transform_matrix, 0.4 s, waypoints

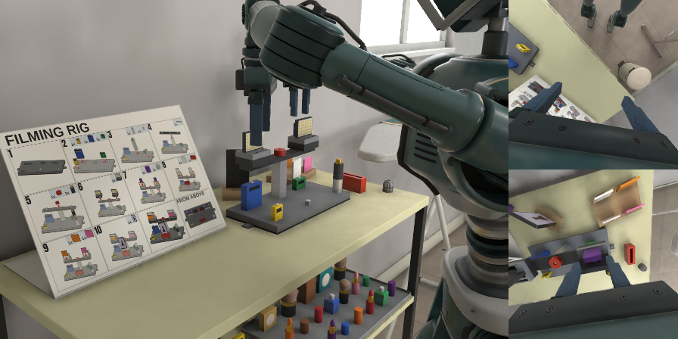R 378 -612 256, -1 1 -100, -54 -84 0, 47. L 417 -12 323, 0 0 -100, 0 100 0, 110. Base. Camera 296 927 534, 13 -95 -29, -99 -14 1
right matrix: 0.845 -0.535 -0.006 0.378 -0.535 -0.845 0.008 -0.612 -0.009 -0.004 -1.000 0.256; gripper: 0.047
left matrix: -1.000 0.000 0.000 0.417 0.000 1.000 0.000 -0.012 0.000 0.000 -1.000 0.323; gripper: 0.110
base: 0.000 0.000 0.000

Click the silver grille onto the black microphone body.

right matrix: 0.840 -0.543 -0.006 0.308 -0.542 -0.840 0.008 -0.628 -0.009 -0.004 -1.000 0.252; gripper: 0.050
left matrix: -1.000 0.000 0.000 0.416 0.000 1.000 0.000 -0.012 0.000 0.000 -1.000 0.323
